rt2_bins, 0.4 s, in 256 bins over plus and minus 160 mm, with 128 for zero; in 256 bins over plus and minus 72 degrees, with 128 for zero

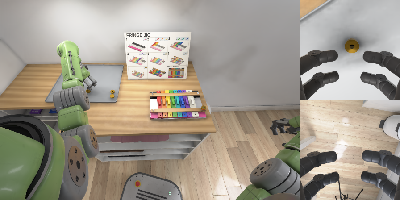R 422 -485 118, 0 0 -100, 91 42 -1, 34, tips 18 -25 130, 18 24 130, -18 24 130, -18 -25 131. L 555 535 48, 0 -1 -100, 27 96 -1, 35, tips 18 25 130, 18 -25 131, -18 -25 131, -18 25 130. Base. Camera 105 18 657, 58 14 -81, 24 -97 0

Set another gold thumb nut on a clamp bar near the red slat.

0 128 128 128 128 128 128 187 128 128 128 128 128 128 128 128 128 128 128 128 128 128 124 128 128 128 186 128 128 128 128 128 128 128 128 128 128 128 128 128 128 128
